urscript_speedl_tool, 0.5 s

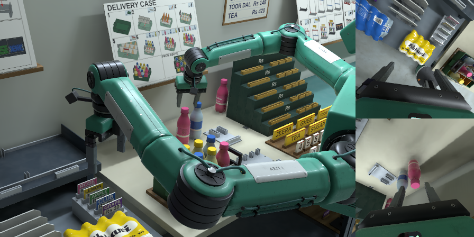R 87 717 1633, -7 94 33, -98 1 -22, 54. L -129 592 991, 1 100 0, 46 0 89, 110. Base. Camera 901, 3 43 90, 100 -7 0

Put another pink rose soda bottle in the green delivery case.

speedl(in_tool([-0.002, 0.000, 0.022, 0.00, 0.00, 0.00]), a=5) # right
rq_move(130) # right
speedl(in_tool([0.000, 0.000, 0.000, 0.00, 0.00, 0.00]), a=5) # left
rq_move(0) # left
set_base([0.000, 0.000, 0.000])
